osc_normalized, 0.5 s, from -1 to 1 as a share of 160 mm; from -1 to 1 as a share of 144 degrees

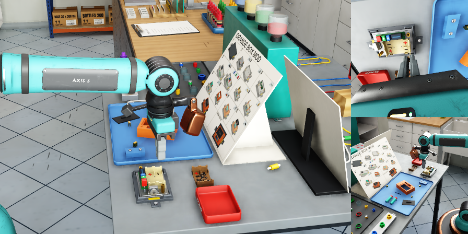R 462 62 73, 0 1 -100, -17 99 1, 6. Camera 354 -1066 756, 11 89 -45, 99 -12 1

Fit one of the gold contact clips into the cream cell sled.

[-0.023, -0.307, -0.088, 0.000, 0.000, -0.034, 1.00]
